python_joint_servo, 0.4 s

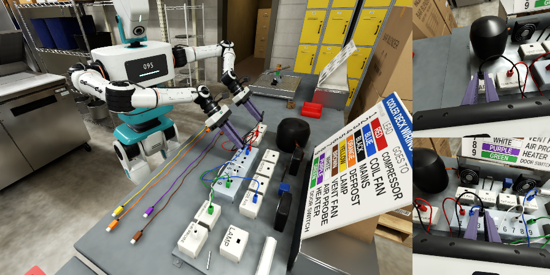R joints 90 1 -102 85 46 -65 82, 588 111 120, 67 20 -71, 28 -96 0, 15. L joints 100 76 -118 127 34 -64 86, 508 379 109, 67 21 -71, 29 -96 -1, 15. Torso joints 388. Base. Camera 971 -449 599, -60 58 -55, 71 71 -3
right.servo_j([1.566, 0.023, -1.780, 1.478, 0.799, -1.141, 1.428])
right.gripper.move(0.015)
left.servo_j([1.751, 1.333, -2.067, 2.218, 0.589, -1.110, 1.501])
left.gripper.move(0.015)
torso.move(0.388)
base.move(0.000, 0.000, 0.000)

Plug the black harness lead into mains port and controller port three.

right.servo_j([1.538, 0.017, -1.812, 1.464, 0.762, -1.114, 1.459])
right.gripper.move(0.000)
left.servo_j([1.766, 1.309, -2.114, 2.180, 0.570, -1.074, 1.532])
left.gripper.move(0.000)
